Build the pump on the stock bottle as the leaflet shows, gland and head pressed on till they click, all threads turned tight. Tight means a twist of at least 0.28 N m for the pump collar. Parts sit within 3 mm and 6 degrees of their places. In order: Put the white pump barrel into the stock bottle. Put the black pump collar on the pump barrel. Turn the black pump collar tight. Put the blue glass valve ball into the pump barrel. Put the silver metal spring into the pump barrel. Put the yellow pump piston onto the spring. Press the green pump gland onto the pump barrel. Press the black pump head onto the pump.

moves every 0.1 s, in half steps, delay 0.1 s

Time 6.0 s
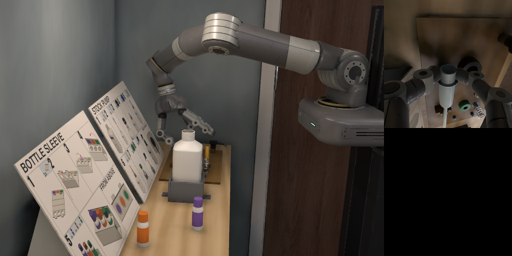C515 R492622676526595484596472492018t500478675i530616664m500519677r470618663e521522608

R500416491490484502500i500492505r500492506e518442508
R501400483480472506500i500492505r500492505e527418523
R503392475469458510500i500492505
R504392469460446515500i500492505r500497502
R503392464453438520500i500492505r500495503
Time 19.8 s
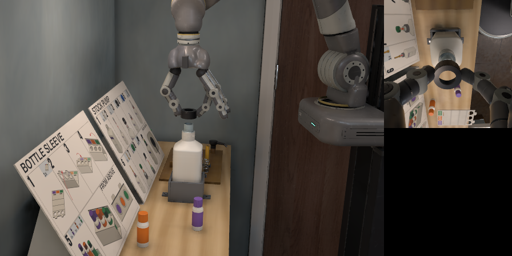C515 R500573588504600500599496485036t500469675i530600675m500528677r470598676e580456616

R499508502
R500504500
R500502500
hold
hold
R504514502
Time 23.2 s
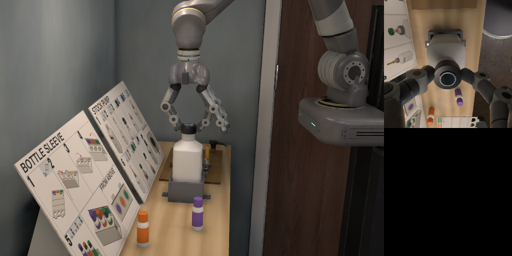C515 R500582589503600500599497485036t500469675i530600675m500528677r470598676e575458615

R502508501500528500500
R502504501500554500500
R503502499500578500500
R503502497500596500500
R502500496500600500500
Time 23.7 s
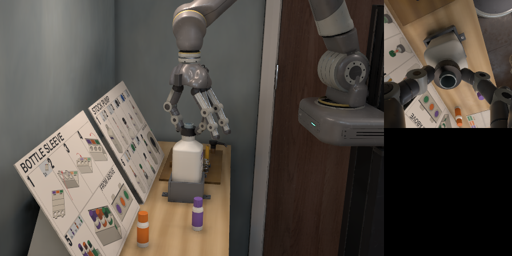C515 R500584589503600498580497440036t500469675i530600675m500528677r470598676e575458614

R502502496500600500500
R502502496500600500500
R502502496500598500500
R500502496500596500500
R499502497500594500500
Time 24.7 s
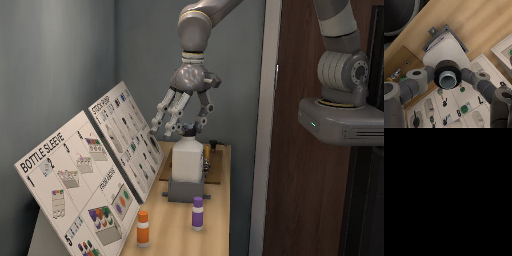C515 R500584587497600498418497443036t500469675i530600675m500528677r470598676e580457607

R496502498500596500500e507504475
R496502500500598500500
R496502498500598500500
R496502500500600500500
R497502501500602500500
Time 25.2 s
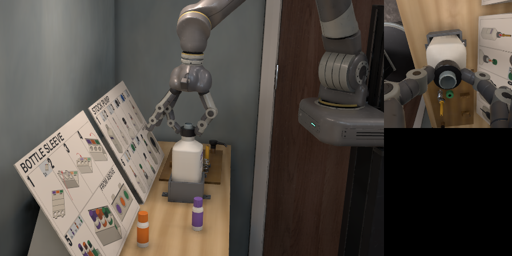C515 R499584587497600501406497533036t500469675i530600675m500528677r470598676e581458601

R497502501500602500500
R498502504500606500500
R498502504500610500500e503512460
R498502504500610500500
R499502502500610500500
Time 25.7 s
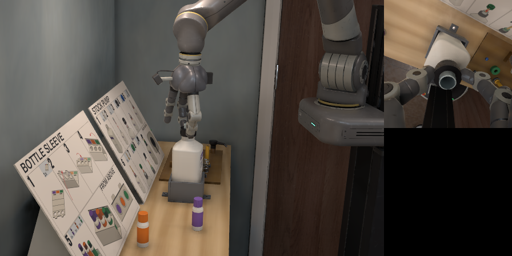C515 R499584588499600503480497598036t500469675i530600675m500528677r470598676e582461593

R500502504500612500500
R501502503500614500500
R501502503500612500500
R503502503500612500500
R504502502500612500500
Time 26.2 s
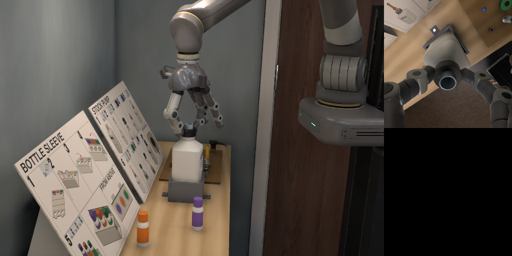C515 R499585589502600502578497563036t500469675i530600675m500528677r470598676e582465581

R504502500500612500500
R504502500500614500500
R504502502500602500500e509552429
R502502501500580500500e507572413
R501502498500552500500e505564432
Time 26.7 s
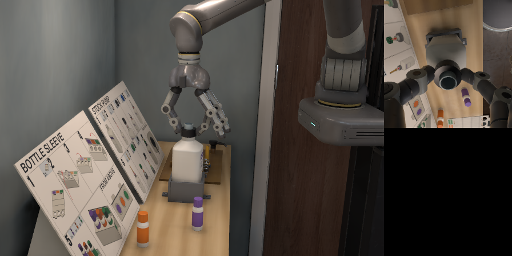C515 R500585589503600499594497465036t500469675i530600675m500528677r470598676e585475565

R501502498500522500500
hold
hold
hold
Rt500515496m500477492e497510492
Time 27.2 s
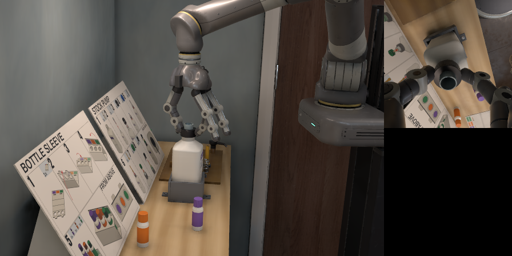C515 R500585588503600498587497450036t500469675i530600675m500528677r470598676e586483557

Rt500501500m500499500e498516486
Rt500498500m500501500e498516486
R500502500501494498500t500497500m500502500
R498502499501472498500t500497500m500503500e497496505
R495502496500444500500t500495500i500507496m500506500r500508496
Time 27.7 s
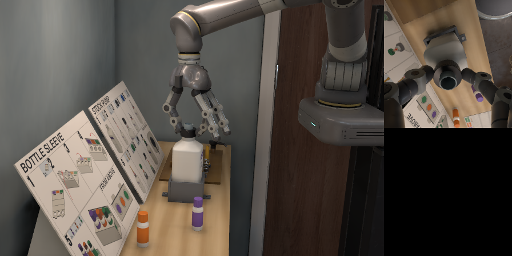C515 R500585588503600499589497454042t500466675i530600675m500531678r470598676e585486554

R497500497500418500500t500494500i500514491r500515491
R501498498500402500500t500496500i500515491r500514491
R500498500500396500500t500499500i500514490r500511492
R500500500500394500500i500512490r500511492
R500500500500396500500i500509492r500511491
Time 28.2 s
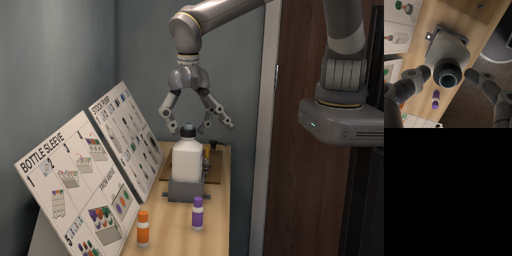C515 R499585588503600502592496538052t500461675i530616664m500536678r470614666e585476565

R500500500500400500500i500506495e496458562
R500498500500398500500r500505496
R500498500498396499500
R503500499498396499500
R502500501500396500500
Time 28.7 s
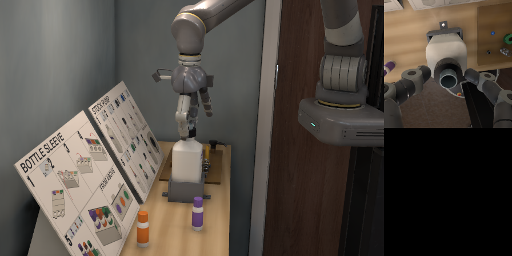C515 R499585588501600503516497599052t500461675i530624657m500536678r470625657e584465581

R500498500499394502500
R500498500500394500500i500500499
R502500501500394500500
R500500500500396500500i500501499
R500498500500398500500
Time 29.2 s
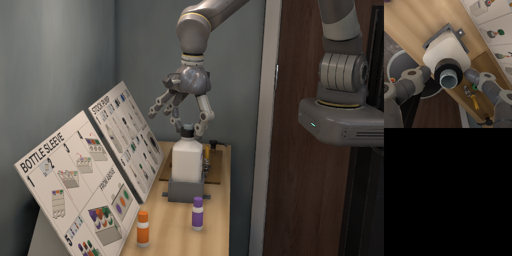C515 R500585588497600502423496564052t500461675i530624657m500536678r470625657e583460593

R500498500498400499500
R501500503498400499500
R499500502500402500500
R500500500500404500500e494498513
R500500500500404500500
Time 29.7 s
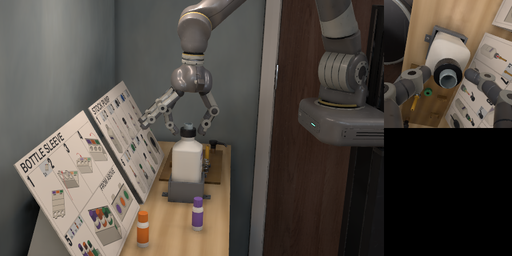C515 R499585588497600499404496472052t500461675i530625657m500536678r470625657e581458602

R500500500500404500500
R499500502500406500500
R499500502500406500500
R500500500500404500500
R500500500500404500500
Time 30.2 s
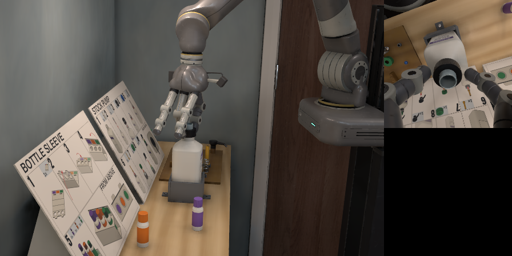C515 R499585588499600497466497406052t500461675i530625657m500536678r470625657e579458607

R499500502500404500500
R500500500500404500500
R500500500500402500500
R500500500500400500500
R498500499500400500500e491502505
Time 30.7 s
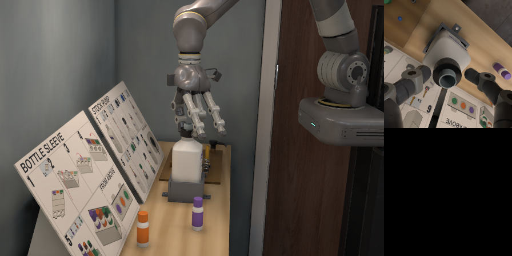C515 R500585588502600497557497418052t500461675i530625657m500536678r470625657e576458611

R498500499500400500500
R501500498500408500500
R500500500500426500500
R500500500500452500500
hold
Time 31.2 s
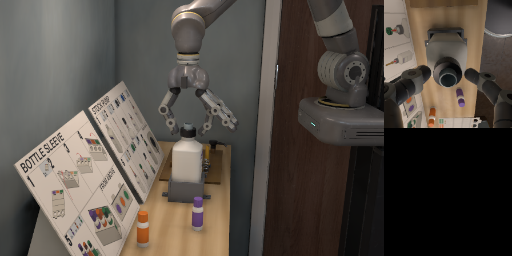C515 R499585588503600500599497487052t500461675i530625657m500536678r470625657e574459613

R500500500500498500500
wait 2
Rt500504500m500495500
hold
Rt500504500
Rt500504500m500495500
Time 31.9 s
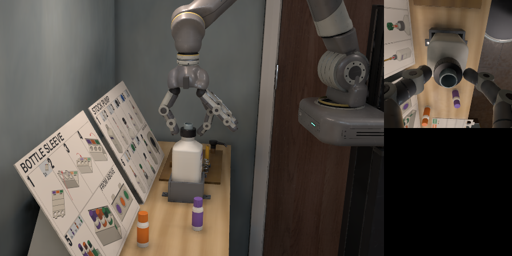C515 R499585588503600500600497491046t500464675i530625657m500533678r470625657e574459613

Rt500504500
Rt500504500m500500501
R500500500500516500500t500505499i500498501m500491498r500499501
R502502501500544500500t500516495i500493506m500473490r500496503
R502502501500570500500t500525491i500493506m500458481r500492506
R500500500500590500500t500528490i500492506m500457480r500493506
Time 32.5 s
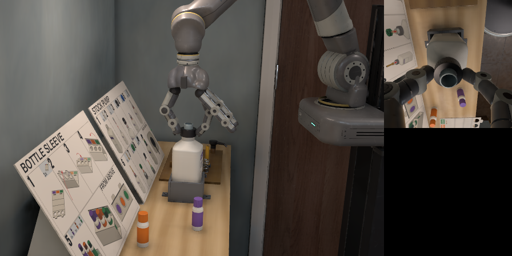C515 R499585588503600499597497476039t500468675i530622658m500529678r470623658e574459613

R500500500500598500500t500529489i500492506m500457480r500492506
R500500500500602500500i500492506r500492506
R500500500500602500500i500492505r500492506
R502500501500598500500i500492505r500492505
R502500501500596500500i500492505r500492505
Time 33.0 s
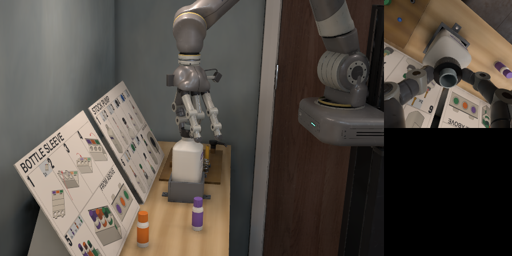C515 R499585588501600497537497407037t500468675i530610668m500528677r470611668e576458610

R502500501498596499500i500492505
R500500500498596499500i500492504r500494503
R500500500500598500500i500493504
R501500498500598500500i500494503r500495502
R501500498500596500500r500495502
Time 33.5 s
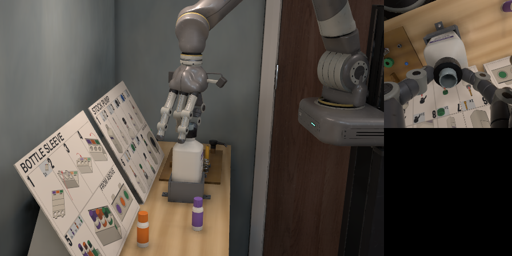C515 R499585588498600497447497415037t500468675i530598675m500528677r470601674e578458607

R500500500500596500500e510502478
R500500500500596500500r500496502
R501500498500596500500
R500500500500598500500
R500500500500600500500
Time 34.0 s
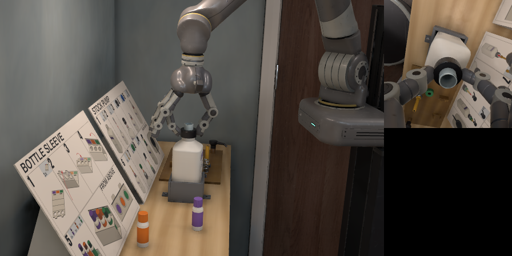C515 R499585588497600500400497493037t500468675i530595676m500528677r470595676e580458601

R501500498499600502500
R501500498499602502500e507508466
R500500500500602500500
R498500499500604500500
R500502500500606500500
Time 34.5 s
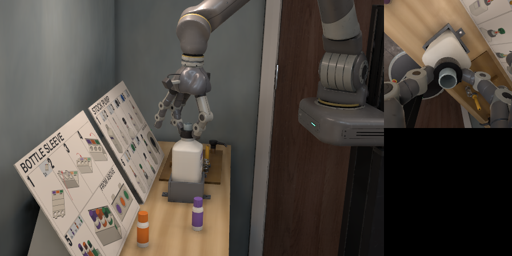C515 R500586588498600502439497579037t500468675i530595676m500528677r470594677e582460593

R500502500500606500500
R500500500500606500500
R500500500500606500500
R500500500500606500500e505528447
R498500499500606500500
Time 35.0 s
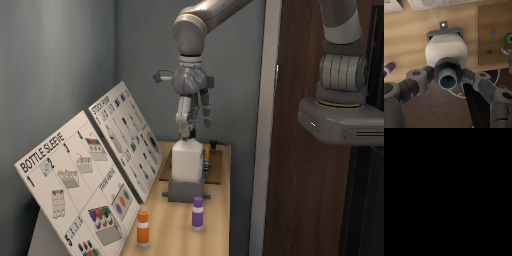C515 R500586588501600503537497593037t500468675i530595676m500528677r470594677e583465583

R498502499500606500500
R499502502500608500500
R499500502500602500500
R500500500500590500500
R500500500500576500500
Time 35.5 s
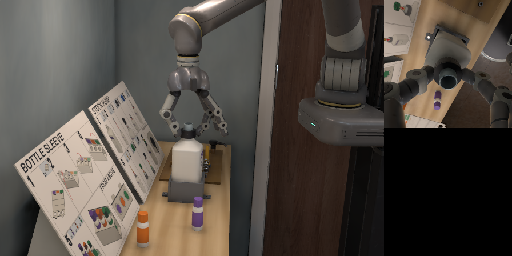C515 R499586588503600501599497516037t500468675i530595676m500528677r470594677e584474567

R501500503500564500500
R501500503500552500500
R499500502500540500500
R500500500500530500500e500524476
R499500502500518500500
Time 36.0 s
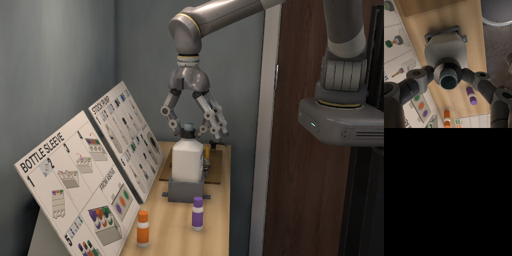C515 R499586588503600499592497460036t500469675i530595676m500528677r470594677e585481559

R500500500
hold
hold
Rt500522493m500465487r500501499
Rt500509501i500506497m500478494r500507497
Rt500484508i500516491m500507505r500517491
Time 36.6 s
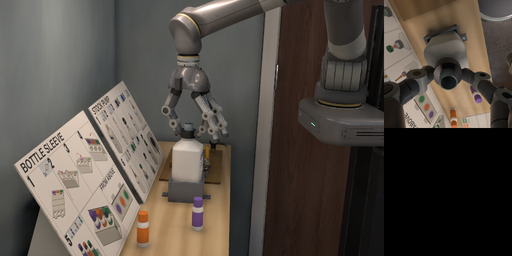C515 R499586588503600499589497455036t500469675i530595676m500528677r470594677e585483557

Rt500453505i500523486m500539505r500521488
Rt500447500i500522485m500558500r500518488
Rt500456495i500515488m500549497r500513490
Rt500474493i500508493m500529494r500510492
hold
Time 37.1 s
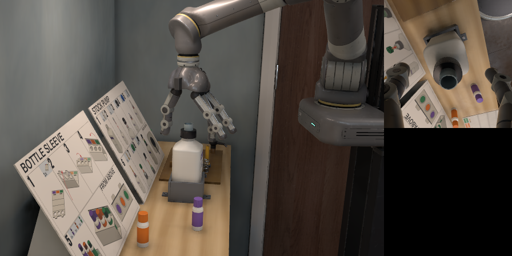C515 R499586588503600499588497454135t500421680i530621660m500579682r470618662e585483557

Rt500495498m500505498
R500498500t500502498m500496499
R500490500t500510499m500488500e503506495
R499482502t500510499e505510489
R500472500t500510500m500489500e507508490
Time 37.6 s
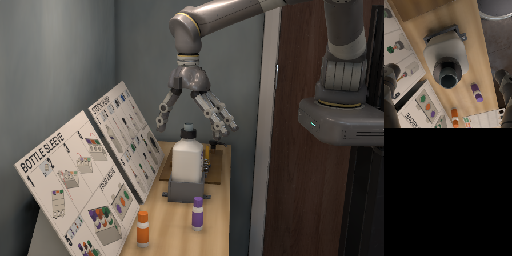C515 R499585588503600499588497453146t500414676i530624657m500583678r470624657e585484556

R501460503t500508500m500489500e511494501
R501450507t500507500m500489500
R499448513t500506500m500489500
R498454523t500506500m500489500
R497470534501502498500t500507500m500489500
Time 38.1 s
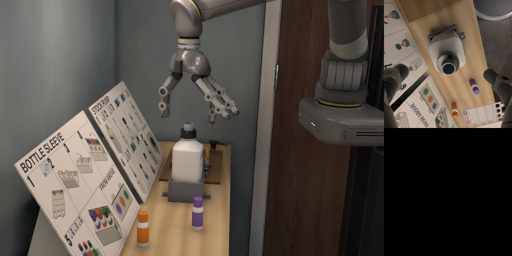C515 R499574589502600499588497453116t500427676i530624657m500566678r470624657e588481557

R497488545t500508499m500489499
R498506552t500509499m500489499
R499524559500502500500t500509500m500488496
R498540561t500509500m500488491
R495550557500502500500t500509500m500486484
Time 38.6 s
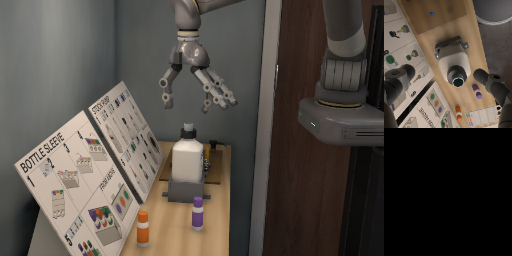C515 R499572602503600499588497452088t500437676i530624657m500549677r470624657e583479562

R497556554t500509499m500488486
R499560550t500509499m500489491
R499564546499502502500t500512492m500490497
R499566541t500512488m500489499
R500570538502502501500t500513484m500495500
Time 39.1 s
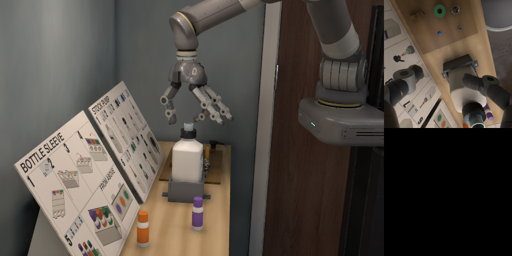C515 R498588616503600498587496451055t500451674i530624657m500529660r470624657e571484564

R499572530t500512488m500495500e458528505
R500572524t500509493e460528506
R500570520499502502500t500507498
R501564512t500505500
R501554507t500505501
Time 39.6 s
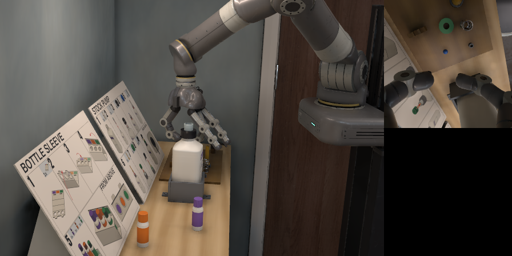C515 R498608625504600498586496450029t500469657i530624657m500521660r470624657e558492566

R501542503t500506500
R502530501t500505500
R500518500t500501500m500499500
Rt500503498i500497503m500493497r500498502
Rt500499500i500501500m500499500r500500499
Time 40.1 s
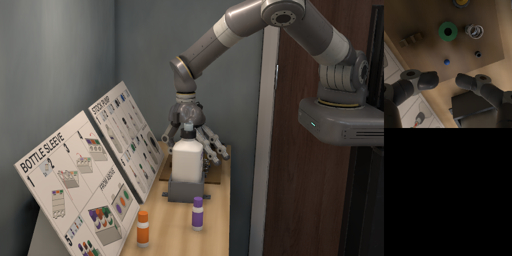C515 R498619626503600498586496450022t500475658i530624657m500520660r470624657e553498565

Rt500504499i500498502m500495498r500499501
R500500500t500501501i500501499m500504502r500502498
R500506500i500501499
R502520501r500503497
R500536500
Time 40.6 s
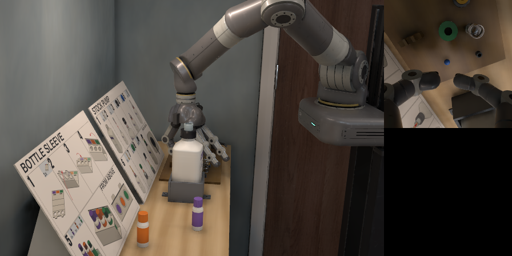C515 R498620625503600498586496450019t500477658i530624658m500519660r470623659e553499565

R500550500
R503552499r500503497
R502540501
R500524500
R500512500r500504496
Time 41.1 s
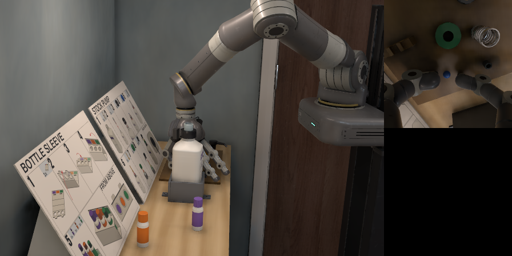C515 R499632625503600498586496450021t500477658i530624657m500521660r470622659e548506565

hold
hold
Rt500505500m500495500r500503498
R500500500500502500500
Rm500495500
